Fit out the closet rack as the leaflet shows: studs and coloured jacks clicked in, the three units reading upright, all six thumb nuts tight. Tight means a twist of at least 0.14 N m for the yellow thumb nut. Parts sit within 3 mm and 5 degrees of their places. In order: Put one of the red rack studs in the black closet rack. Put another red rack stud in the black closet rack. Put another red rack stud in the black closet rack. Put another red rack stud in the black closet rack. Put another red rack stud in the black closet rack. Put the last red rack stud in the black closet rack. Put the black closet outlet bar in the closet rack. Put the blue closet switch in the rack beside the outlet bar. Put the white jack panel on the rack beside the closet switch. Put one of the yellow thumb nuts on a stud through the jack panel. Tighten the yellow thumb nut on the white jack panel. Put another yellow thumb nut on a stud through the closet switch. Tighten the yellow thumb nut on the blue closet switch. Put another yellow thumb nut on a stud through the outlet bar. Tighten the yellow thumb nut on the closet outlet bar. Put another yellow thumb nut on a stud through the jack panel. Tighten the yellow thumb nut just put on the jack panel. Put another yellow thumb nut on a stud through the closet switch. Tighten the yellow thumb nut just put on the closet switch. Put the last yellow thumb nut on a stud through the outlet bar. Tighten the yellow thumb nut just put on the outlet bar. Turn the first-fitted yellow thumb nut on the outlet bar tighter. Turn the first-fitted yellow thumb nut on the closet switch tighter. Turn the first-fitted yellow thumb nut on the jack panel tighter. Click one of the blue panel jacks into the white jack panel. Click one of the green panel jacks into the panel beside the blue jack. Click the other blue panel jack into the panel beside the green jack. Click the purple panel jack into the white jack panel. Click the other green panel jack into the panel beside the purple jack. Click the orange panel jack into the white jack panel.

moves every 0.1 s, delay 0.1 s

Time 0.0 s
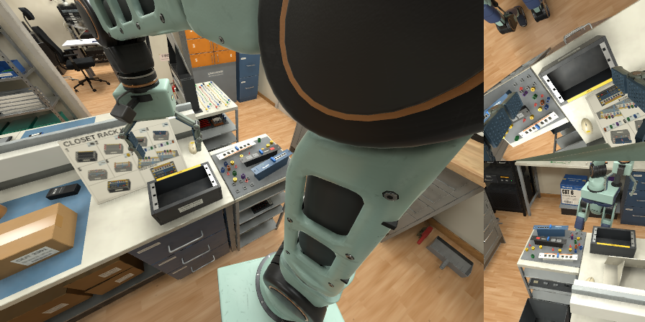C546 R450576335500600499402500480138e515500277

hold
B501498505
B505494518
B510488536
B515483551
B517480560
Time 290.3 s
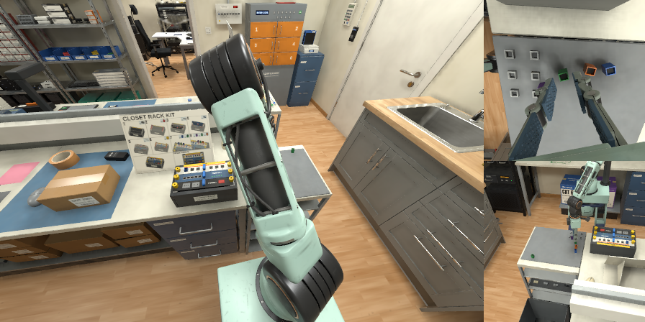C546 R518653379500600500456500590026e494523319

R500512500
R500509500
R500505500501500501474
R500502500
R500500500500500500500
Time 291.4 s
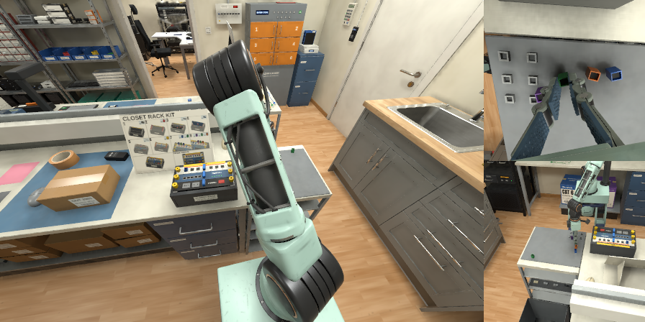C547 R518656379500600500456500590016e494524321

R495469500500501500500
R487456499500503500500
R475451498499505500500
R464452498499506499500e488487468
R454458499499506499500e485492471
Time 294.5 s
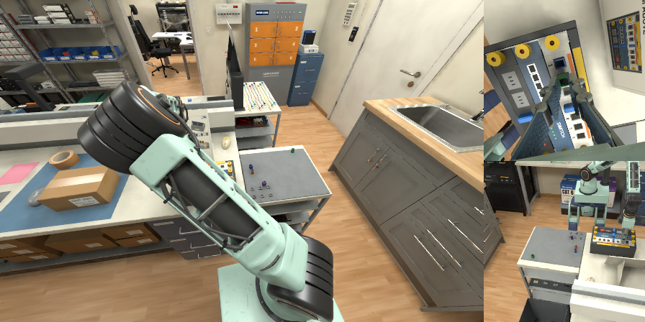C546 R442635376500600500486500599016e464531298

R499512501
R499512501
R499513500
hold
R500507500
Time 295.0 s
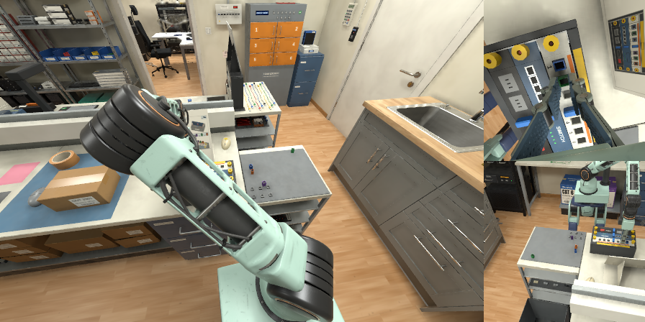C546 R441637377500600500486500599016e463532299

R500503500
R500501500
R500498500
hold
hold
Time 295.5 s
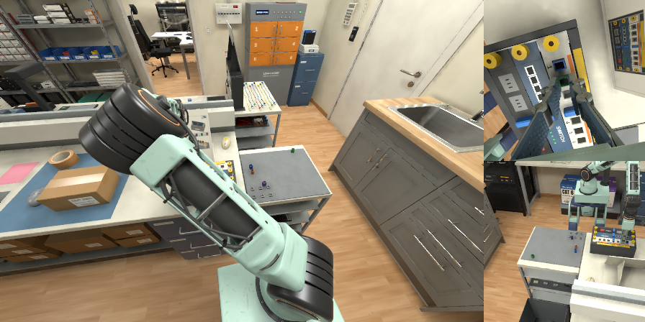C547 R442637376500600500486500599016e464531298

R500500500
hold
hold
hold
R500500500500500500510
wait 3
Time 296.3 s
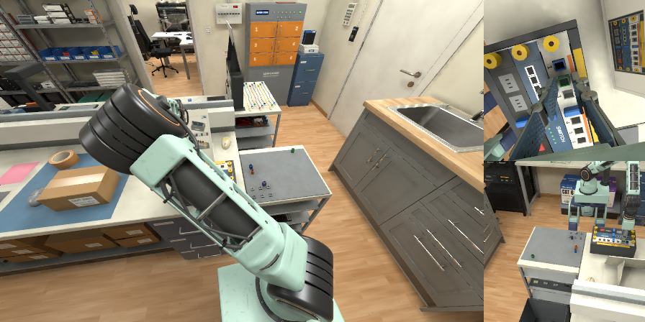C546 R442637376500600500486500599026e464532299

R500497500
R501491501
R506485503500497500508
R520481507499491500500
R535482512499482500500
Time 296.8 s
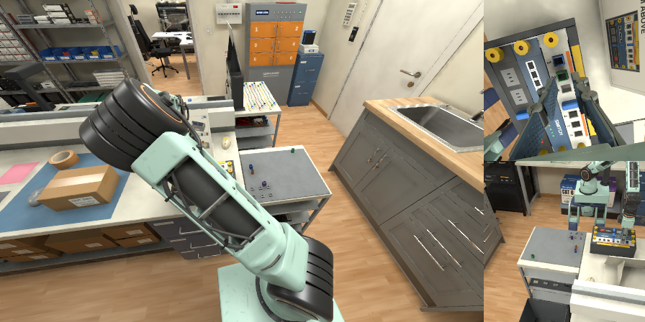C546 R446631378500600500480500598034e468528299

R548487516500472500500
R553492518500465499500
R552497517500463499500
R549501516500462499500
R547503516500462500500e523495516
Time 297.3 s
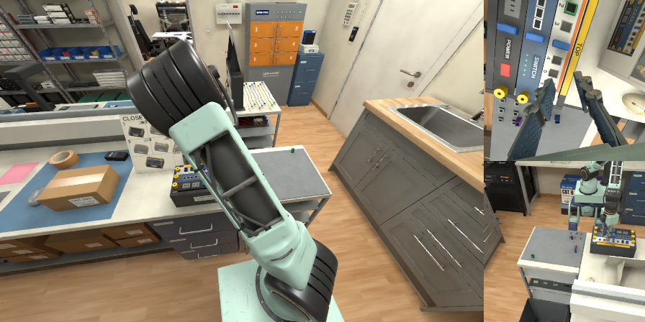C546 R472627386501600500426500568034e482521307

R546505516500462500500
R545508515500462499500
R545512514500462499500
R545517515500462500500
R544523515500463500500
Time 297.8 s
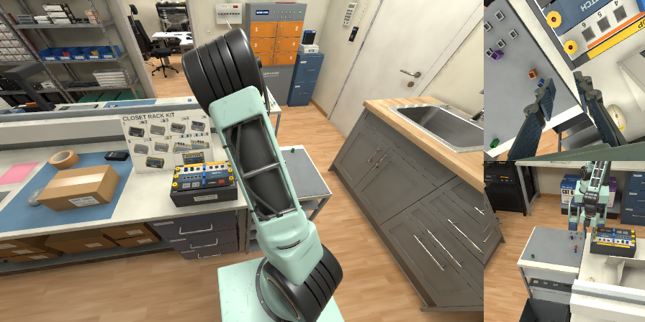C546 R497633395500600500400500502034e496521318

R538528513500468500500
R528530509501474499500
R517528505501481499500
R508523502500488500500
R503516501500494500500
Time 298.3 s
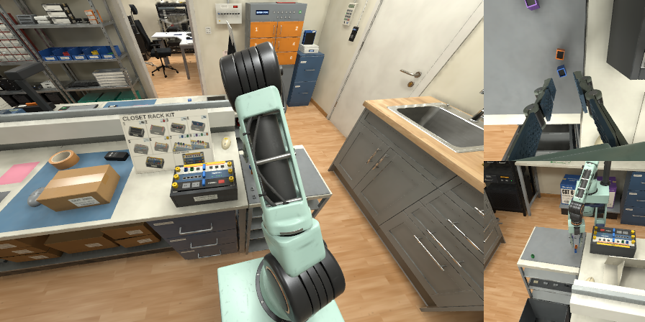C546 R511648399500600500409500459034e503526328

R501509501
R500504500
hold
hold
hold
R500505500500499500492
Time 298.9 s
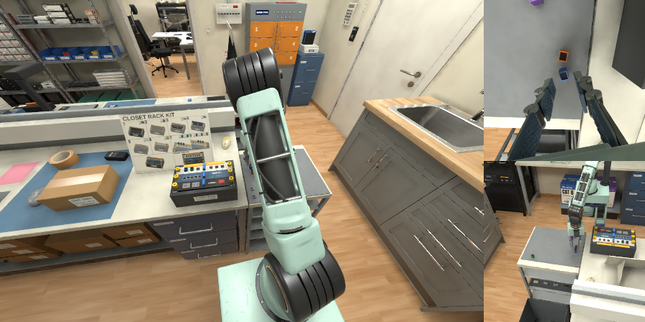C546 R511650399500600500409500458034e503527329

R500510500
R500512500500499501500
R500511500
R501509500
R500505500500500500474
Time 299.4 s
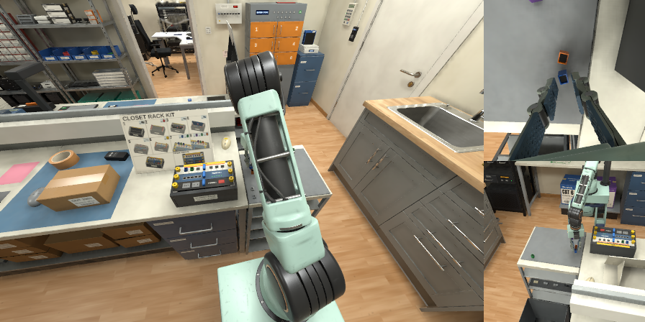C546 R511655399500600500410500457026e504530332

R500502500
hold
hold
hold
hold
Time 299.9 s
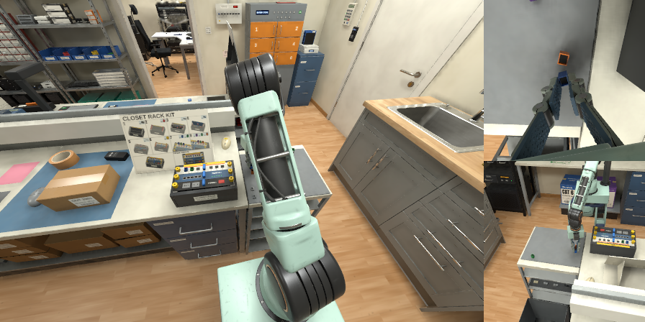C546 R511656399500600500410500457014e504530332

R500499500
R500493500
R499484499e496492491
R496469498501501500500
R490456497500502499500
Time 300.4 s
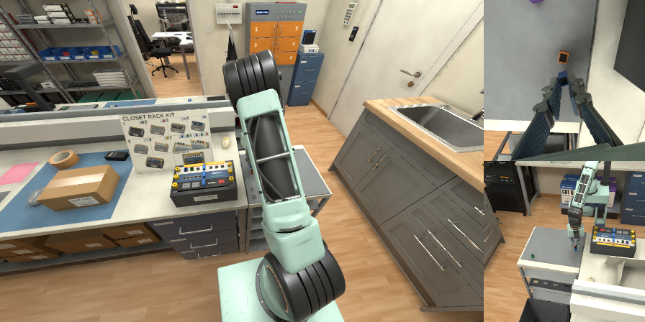C547 R510649399499600501410500457014e503526328

R478452492499504499500
R464457487499506500500
R452465484500508500500
R445473482500508500500
R442482481499508500500
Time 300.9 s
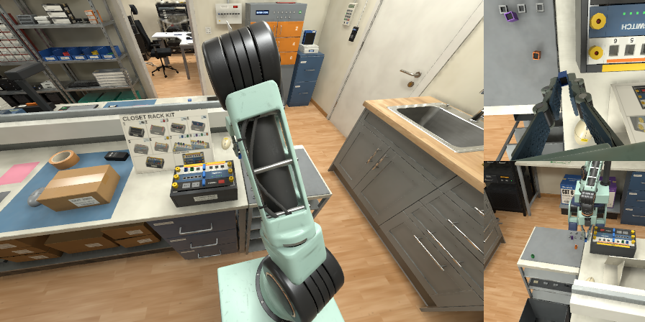C546 R490628392500600501405501468014e497517314

R441487480499509500500
R441493479499509500500
R443497480500508500500e476505486
R448503483500506500500
R454507485500505501500
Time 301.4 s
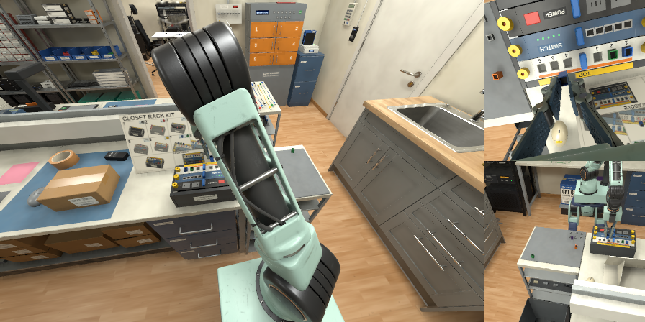C546 R459624381501600501402502483014e485518305

R466511489500504501500
R476513492
R487512496500501501500
R495510498
hold
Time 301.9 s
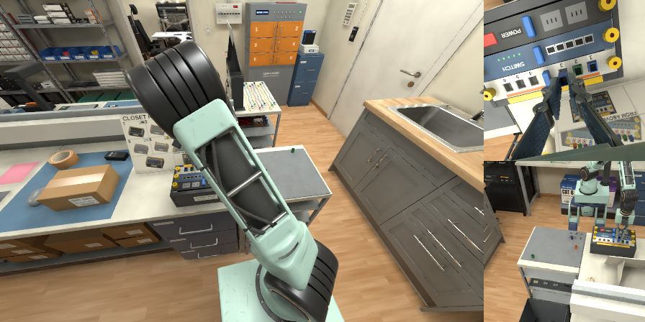C546 R447630378501600500401501487014e480522305

R501502500
hold
hold
R500502501
R501503501
R501505501499500500500
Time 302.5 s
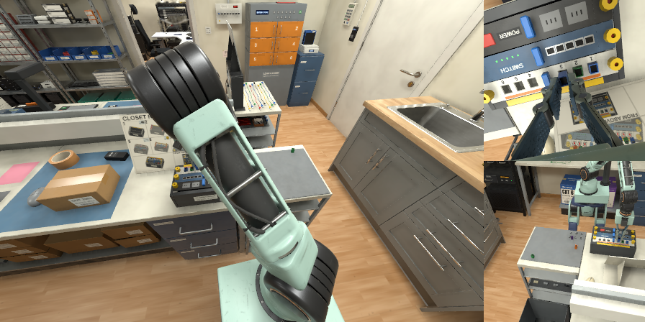C546 R448631378500600500401500487014e479522306

R500506501
R500507501
R501508501
R501509501
R500512501
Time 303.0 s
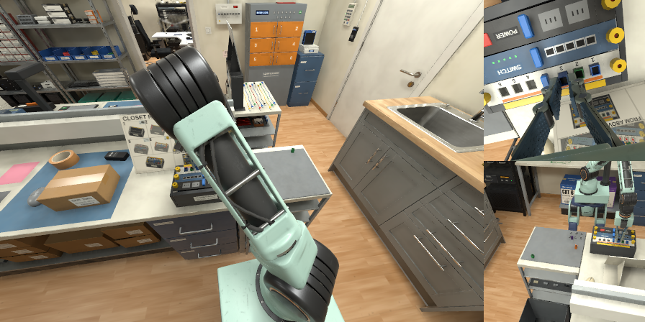C546 R448634378500600499401500487014e479523307

R500512501
R500513501
R500514501
hold
R500508501
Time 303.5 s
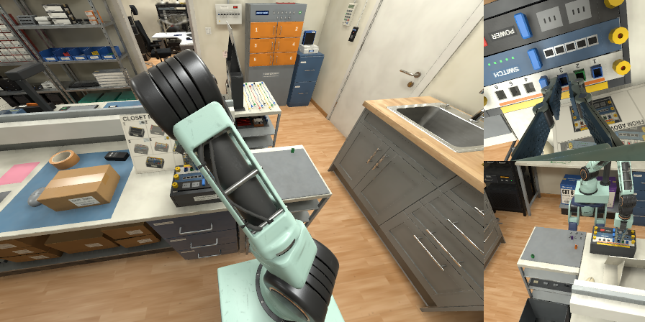C546 R447636378500600500401500487014e478524309

R500505501
R500502501
R500500501
hold
hold
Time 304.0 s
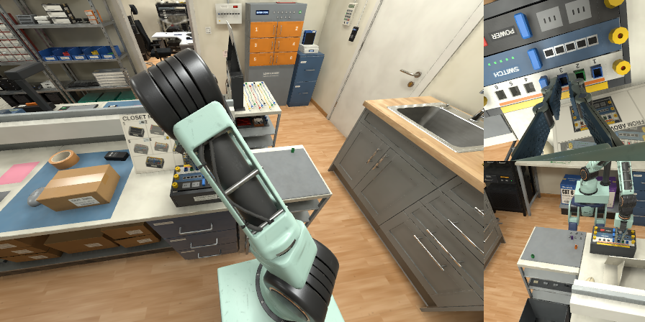C546 R448636378500600499401500487014e478524308

R500499501501500500512
hold
hold
hold
R500497500
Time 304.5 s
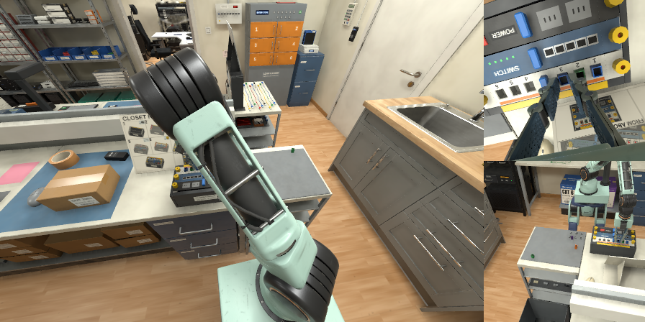C546 R448636378500600500401500487024e478524307

R501491500
R508485500500500500508
R522482499500499500500
R538484497500498500500
R550488496500496500500
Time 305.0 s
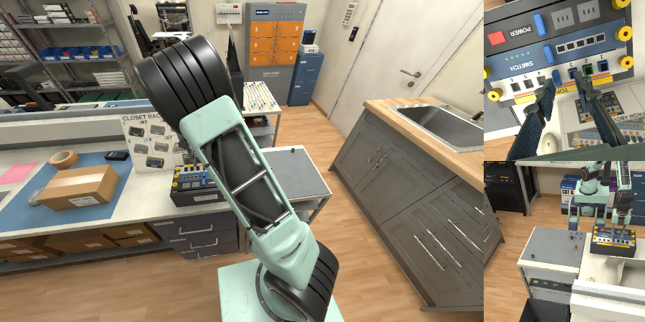C546 R457629377500600500401500485034e485518304

R557492495499495500500e526482492
R561496495499495500500
R561501495500495499500
R560504495500494499500
R560507495500494499500
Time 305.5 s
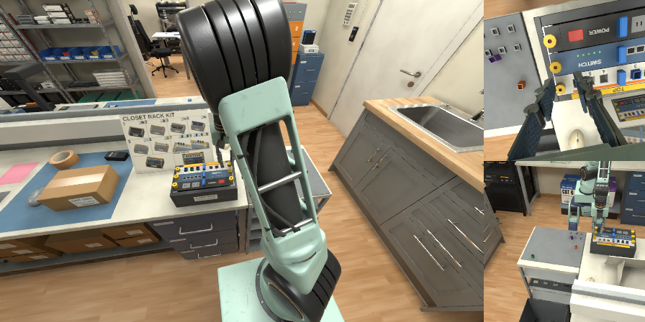C546 R489628375500600501403500475034e500510301

R559511495500494499500
R556516495500494499500
R554521496500495499500
R547525496500496499500
R536528497500496500500
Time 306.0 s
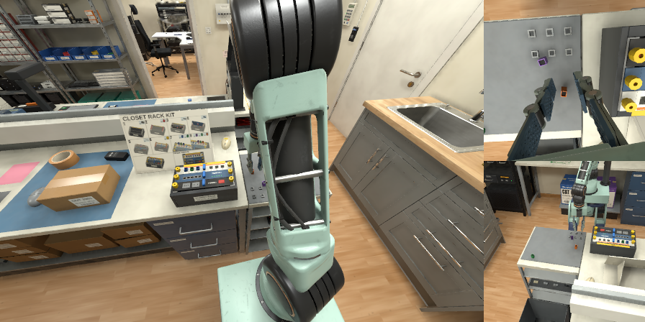C546 R519637372500600501406500466034e510509306

R524528498
R515526499500498499500e498511518
R507520499
R502514500
R500507500
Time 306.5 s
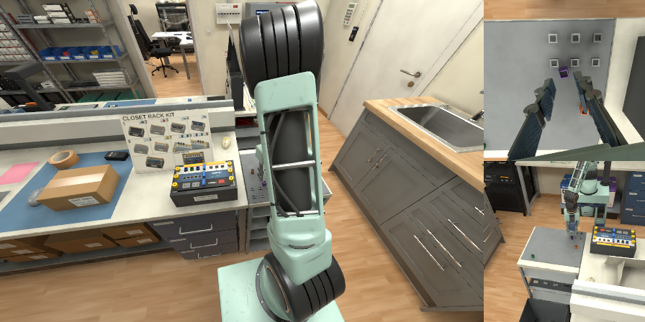C546 R526649371500600500407500462034e510514315

R500503500
hold
hold
R500505500500500500492
R500511500499501500500
R500513500
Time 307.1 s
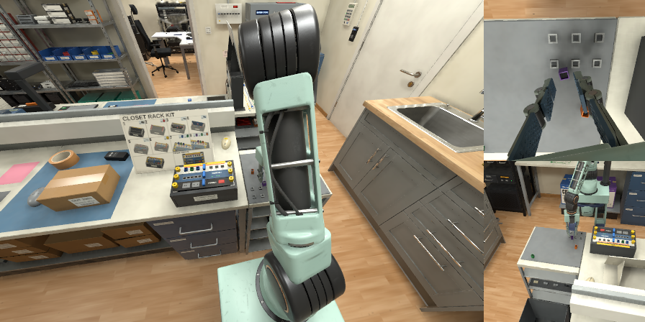C546 R526652371500600500407500463027e510515317

R500511500
R500508499
R500505499501500500474
R500503500
hold
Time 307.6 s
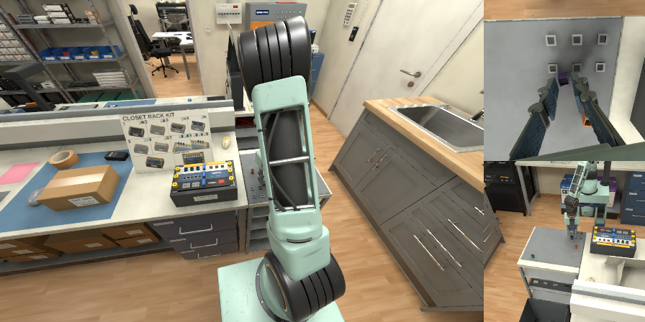C546 R526656371500600500407500463016e510517319

hold
hold
hold
R500499501
R500493501
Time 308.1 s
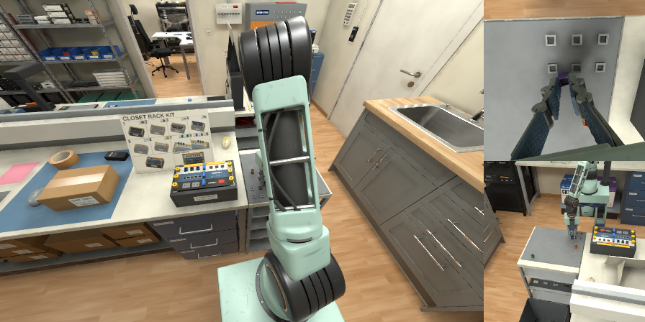C546 R526656371500600500407500463016e510517319

R498484500500499500500
R492470500500493500500
R483459502499485500500
R471456503499478500500
R460458504499473500500
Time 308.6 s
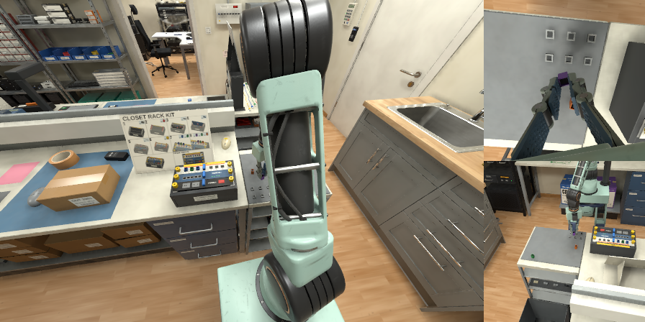C546 R519639372500600500416500445016e511510308

R451463505500468500500
R445469507500466500500
R442476507499465500500
R440481507499464500500
R440489507500466500500e482506505
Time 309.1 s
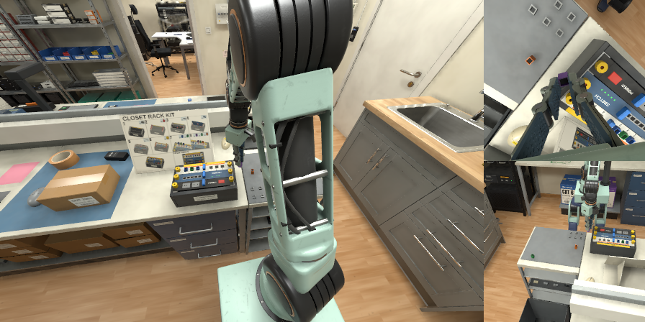C546 R490624375500600499465500406016e507508302

R440494507500469501500
R447502506500475501500
R456509505501480501500
R470516503501486501500
R481519502500491501500
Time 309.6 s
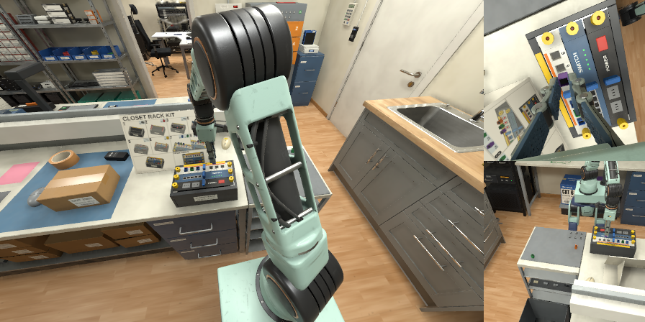C546 R464626378501600500509500400016e497514308

R492516501500495501500
R498511501
R500505500
hold
hold
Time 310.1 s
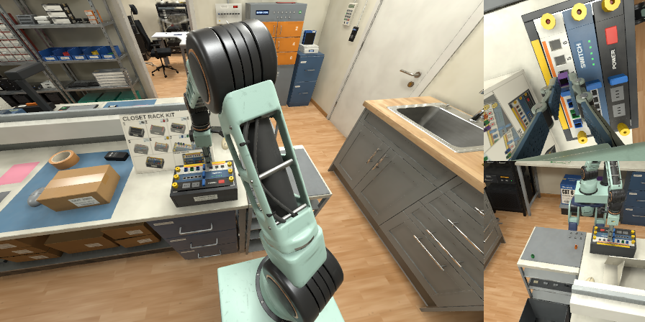C546 R462631379500600500513500401016e495516311

R501501499500501499500
R501503499
R500505500500501500500
R500506500
R500507500
R500508500
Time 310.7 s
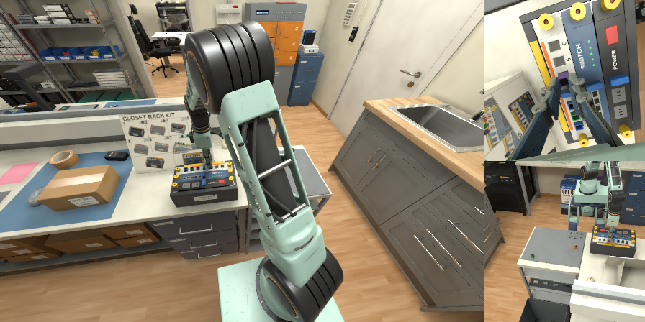C546 R462633378500600500512500401016e495517311

R500509500
R500511500
R500511500
R500512500
R500513500
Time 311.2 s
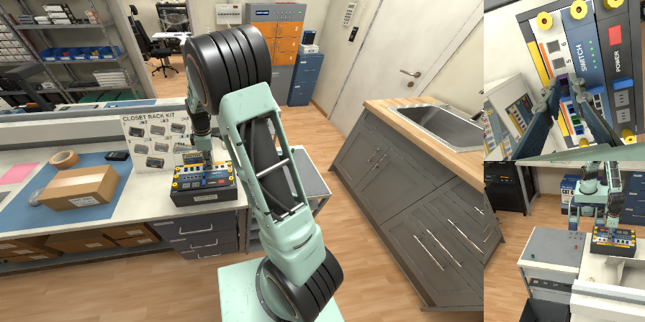C546 R462636379500600500512500401016e494518313

R500511500
R500507500
R500504500
R500501500
R500499500
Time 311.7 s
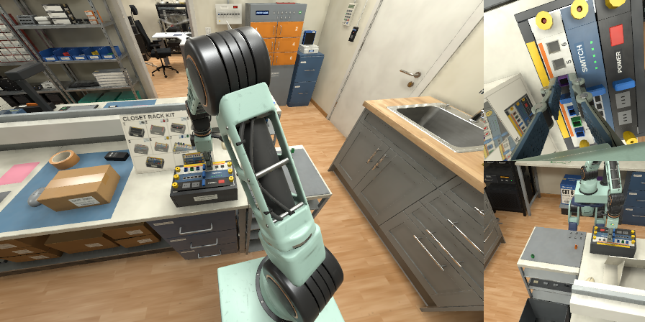C546 R462637379500600500512500401016e494518313

hold
R500498500
hold
hold
R500498500500500500510
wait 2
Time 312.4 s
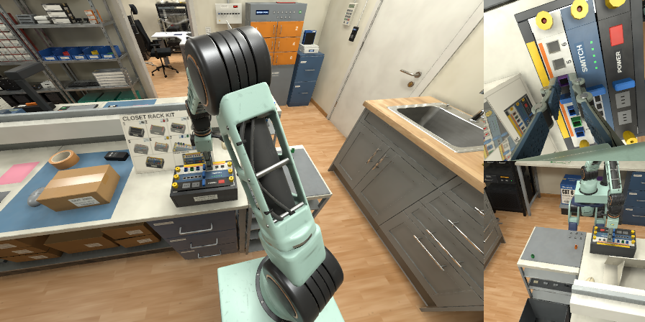C546 R462636379500600500512500401023e494518313

hold
R501497500
R501491500
R507485503500502500508
R518481508500505500500
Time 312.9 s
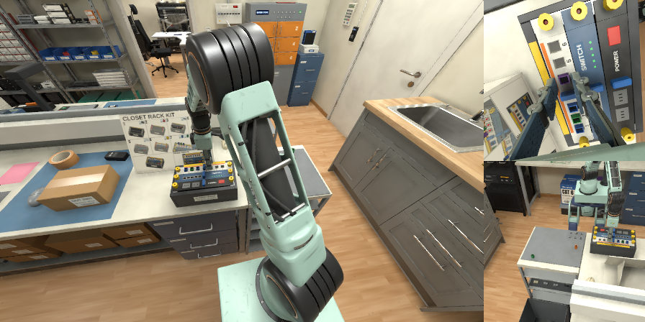C546 R463633379500600500511500401027e496517312

R532482515500510500500
R546487522500517500500
R553495525499521500500e511502509
R555500525499523500500
R555503526500525500500
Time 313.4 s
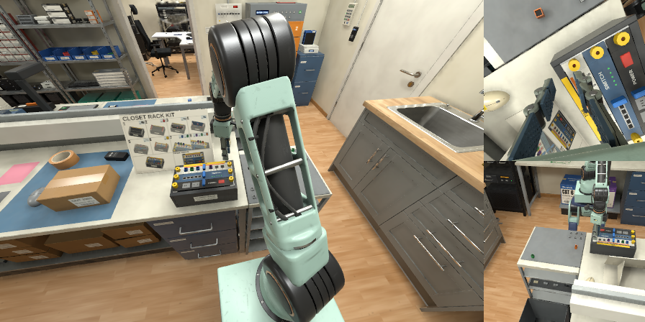C546 R487627390500600499479499402034e503516314

R555504526500527499500
R556506526500529499500
R555508525501530500500
R555509526501530500500
R555509526500530500500
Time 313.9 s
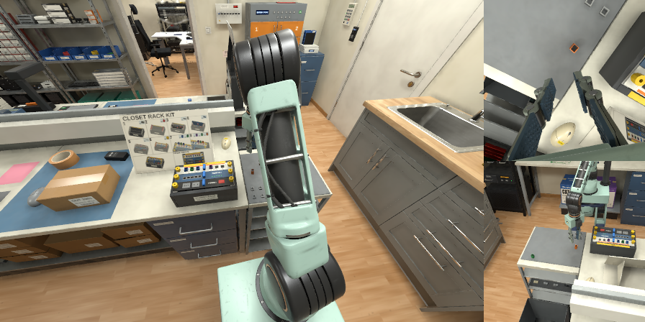C546 R517630404499600499431499427034e509522326

R555511526500531499500e512522526
R555512525501530499500e513524526
R554513525501528500500e518527526
R554514525501528500500
R552515525501526500500
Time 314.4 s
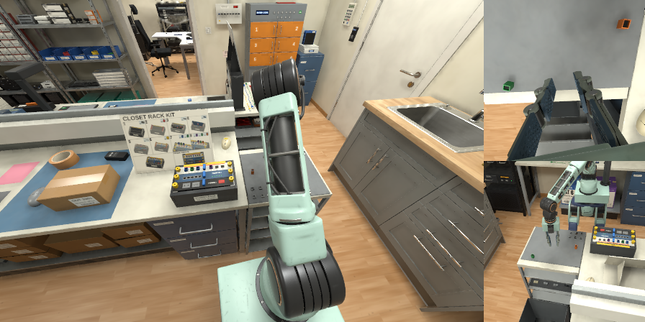C547 R547637418499600499403499475034e519537341

R552516524501524499500
R548516522501521499500
R541516519501517500500
R533515515501512500500
R524515512501509500500
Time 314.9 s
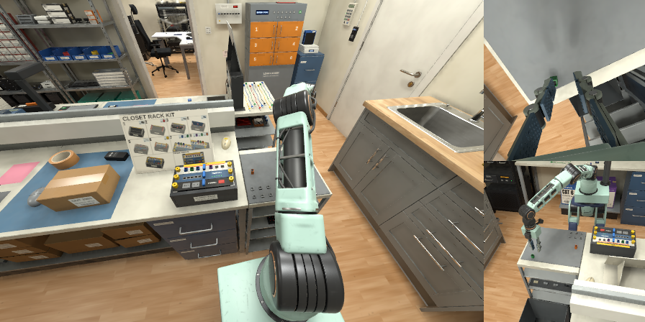C547 R571645429500600499401500511034e536557351

R515513508501506500500
R508510504
R503506501
hold
hold
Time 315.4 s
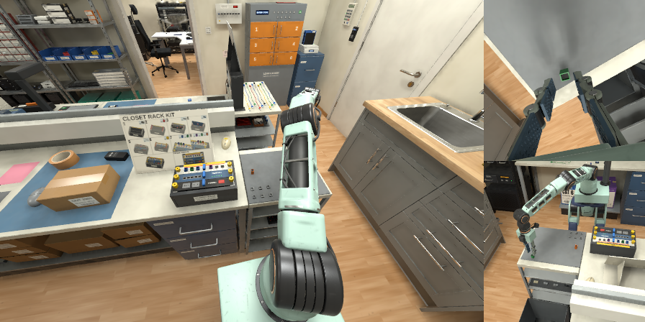C546 R575650431499600500401499517034e540563353

R500500501
hold
hold
R499505501500500499492
R499511501500501499500
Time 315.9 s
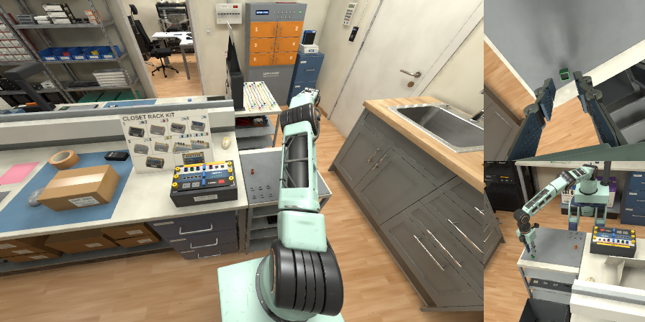C546 R575651432500600500401500517034e540564353

R499514501
R500512500
R500508500
R500505500501500500474
hold
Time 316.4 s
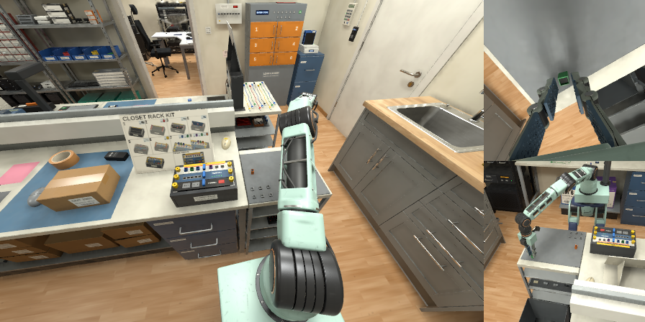C546 R575656432500600500402500517020e539566354

hold
hold
hold
hold
R500499500
R499493500
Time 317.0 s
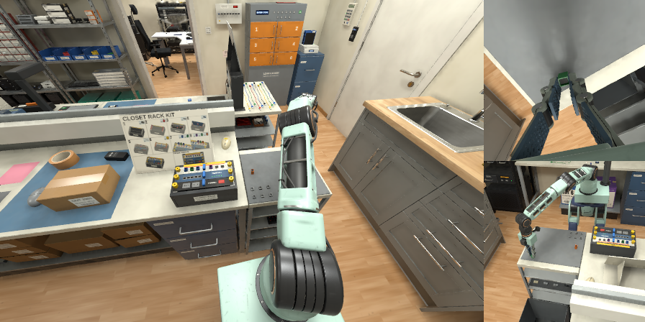C546 R575656432500600500402500517016e539566354

R496485498
R484475492499504500500
R471469485499509500500
R458467480500513500500e458456484
R451471476499516500500
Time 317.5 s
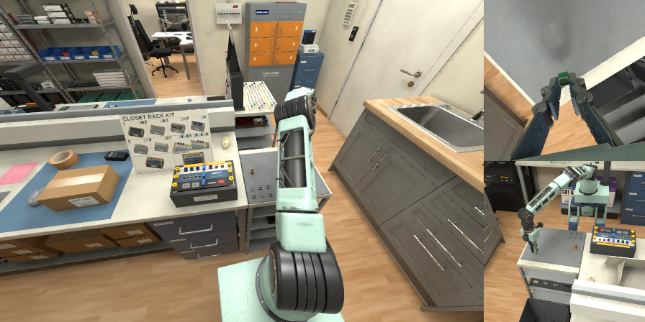C547 R566645428500600501403500526016e528550349

R447475474499518500500
R446479473498519500500
R446481472498521500500
R444483473499522500500
R444484473499522500500
